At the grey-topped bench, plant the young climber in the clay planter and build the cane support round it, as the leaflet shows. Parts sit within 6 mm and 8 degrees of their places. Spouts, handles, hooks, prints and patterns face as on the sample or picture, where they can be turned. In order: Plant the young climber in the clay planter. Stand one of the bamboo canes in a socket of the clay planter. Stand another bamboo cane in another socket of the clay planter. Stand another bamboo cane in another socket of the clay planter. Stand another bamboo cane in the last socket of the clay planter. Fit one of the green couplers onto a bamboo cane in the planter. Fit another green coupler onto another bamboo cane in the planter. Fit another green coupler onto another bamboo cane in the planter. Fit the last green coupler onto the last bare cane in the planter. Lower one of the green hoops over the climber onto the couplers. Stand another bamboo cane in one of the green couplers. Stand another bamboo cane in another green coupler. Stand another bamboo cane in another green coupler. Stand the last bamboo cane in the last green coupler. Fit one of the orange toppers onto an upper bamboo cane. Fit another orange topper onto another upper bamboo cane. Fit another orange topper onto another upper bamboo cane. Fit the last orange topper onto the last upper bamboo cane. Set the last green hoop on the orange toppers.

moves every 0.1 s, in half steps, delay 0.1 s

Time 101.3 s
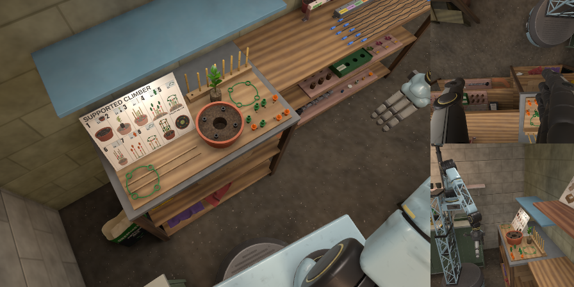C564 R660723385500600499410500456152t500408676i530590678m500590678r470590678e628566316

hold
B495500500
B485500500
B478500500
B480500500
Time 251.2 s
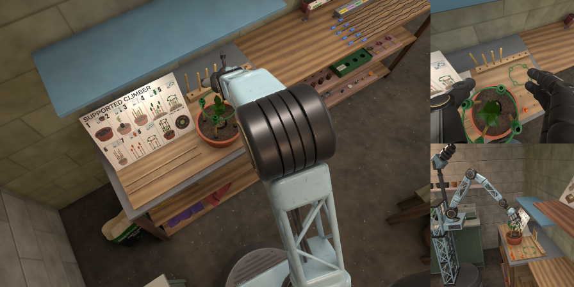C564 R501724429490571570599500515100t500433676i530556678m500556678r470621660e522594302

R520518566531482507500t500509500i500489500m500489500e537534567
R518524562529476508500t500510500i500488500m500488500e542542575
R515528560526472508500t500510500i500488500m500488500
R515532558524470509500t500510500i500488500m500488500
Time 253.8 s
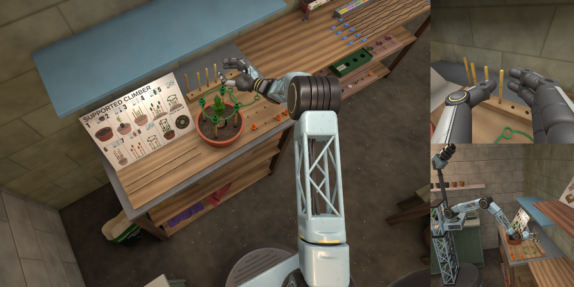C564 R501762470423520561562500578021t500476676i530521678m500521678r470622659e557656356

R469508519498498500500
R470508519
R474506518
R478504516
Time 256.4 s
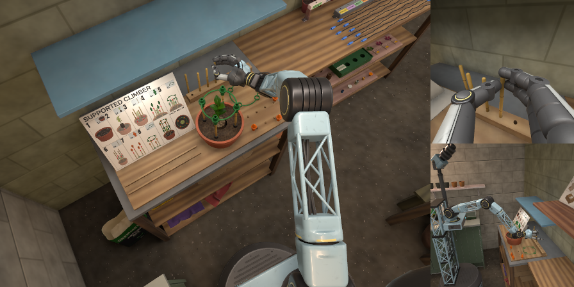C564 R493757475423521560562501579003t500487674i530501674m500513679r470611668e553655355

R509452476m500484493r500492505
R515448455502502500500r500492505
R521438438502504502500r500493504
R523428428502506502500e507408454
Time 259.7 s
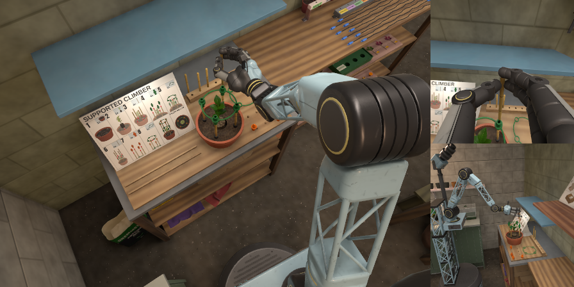C564 R500696425449521583585498553003t500486675i530501674m500513679r470595676e549588300

R500520498
R500516500e490508512
R500514500
R498512500
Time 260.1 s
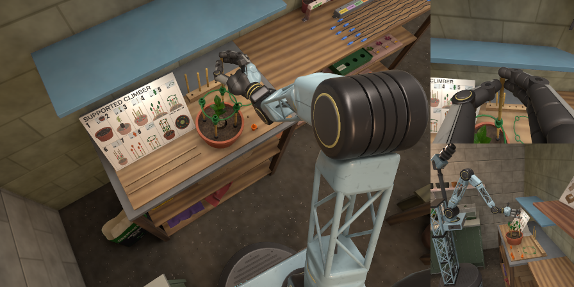C564 R500699425449521583585498553003t500486675i530501674m500513679r470595676e548589302

R502508500
hold
hold
hold
R500508500
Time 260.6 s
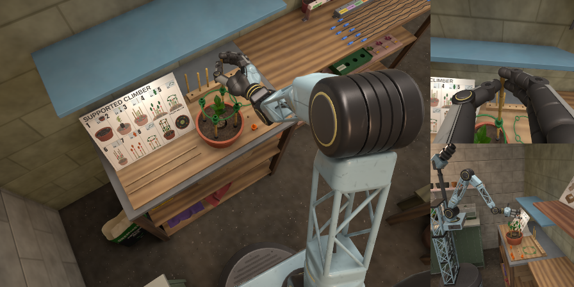C564 R500700425449521583585498553003t500486675i530501674m500513679r470595676e548590303

R500510500
hold
R500502500t500508496m500492497r500499500
Rt500505498i500502502m500495499r500501499
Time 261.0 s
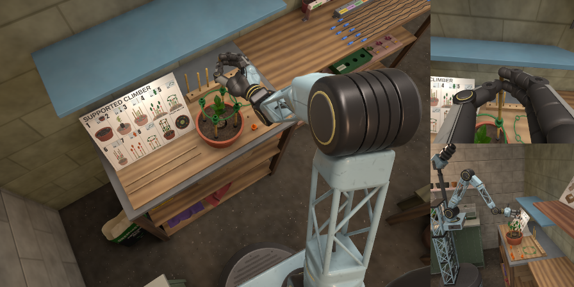C564 R500701425449521583585498553000t500489674i530501674m500507677r470595676e548590304

Rt500501500i500505503m500497500r500506497
Rt500500501i500505503m500497500r500509495
Rt500497500i500508502m500501499r500513493
Rt500492501i500513502m500509500r500516490
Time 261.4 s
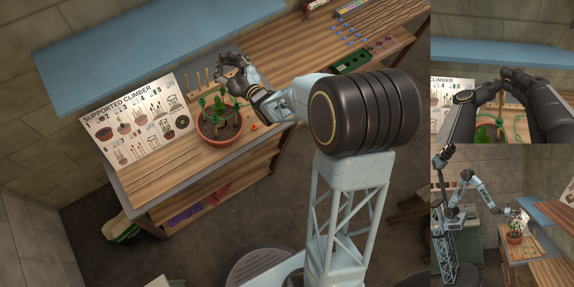C564 R500701425449521583585498553000t500488675i530505676m500509678r470604672e548590304

Rt500488501i500517502m500513500r500516489
Ri500515501m500512501r500515489
Ri500511500r500510492
Ri500507500
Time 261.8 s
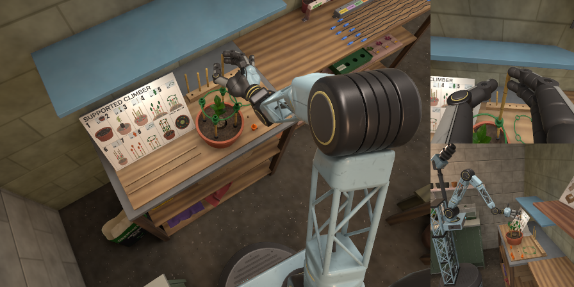C564 R500701425449521583585498553021t500477676i530523678m500522678r470624658e548590304

Ri500503501r500501499
Ri500499501r500504496
R500498500i500497500r500504496
R500496500
R500494500r500504496
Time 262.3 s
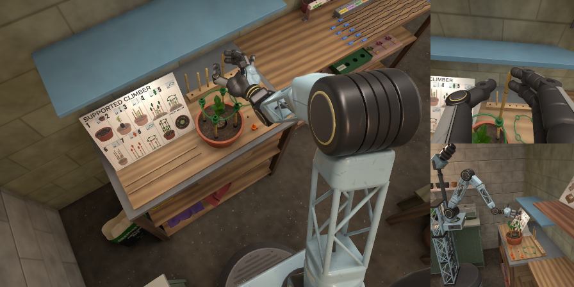C564 R500701425449521583585498553023t500476676i530524678m500523678r470622659e548590304

R500492500
hold
hold
hold
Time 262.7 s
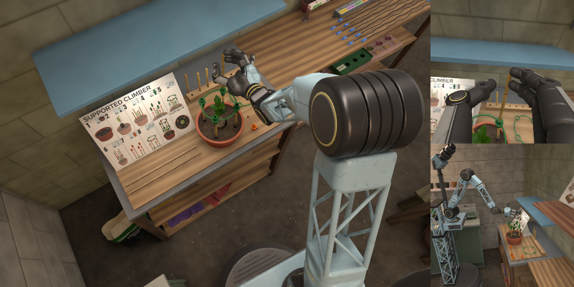C564 R500700425449521583585498553023t500476676i530523678m500523678r470622659e548590303

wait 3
R500494500
R500486498
R502478498
R502476500
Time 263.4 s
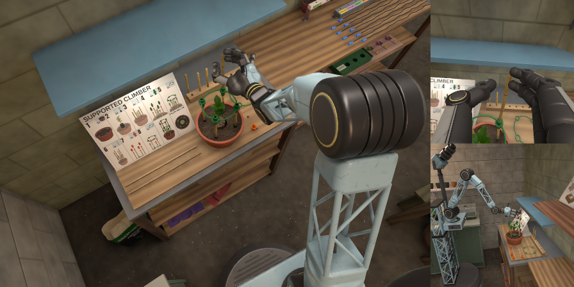C564 R500698425449521583585498553023t500476676i530523678m500523678r470622659e548588301

R500480500
R498486500
R500492500
hold
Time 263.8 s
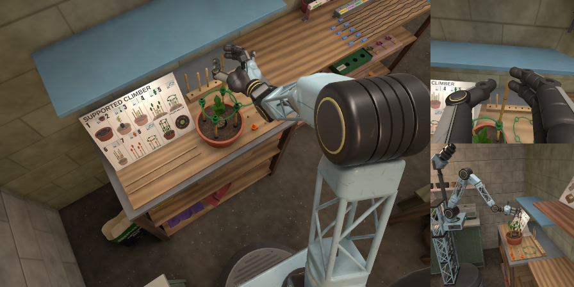C564 R500695425449521583585498553023t500476676i530523678m500523678r470622659e548587299

hold
hold
hold
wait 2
R503490504
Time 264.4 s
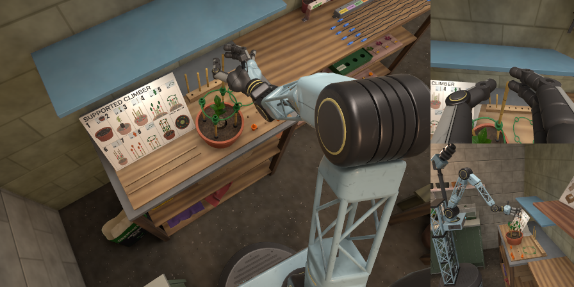C564 R500694425449521583585498553023t500476676i530523678m500523678r470622659e549587299

R505482509
R512486523
R517496534
R521502541
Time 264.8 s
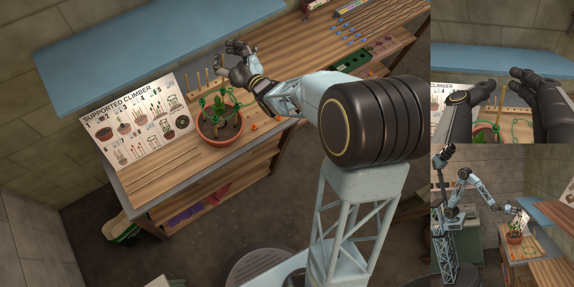C564 R503692430449521583585498553023t500476676i530523678m500523678r470622659e550587299

R522502537
R516508522
R507514509
R502510498
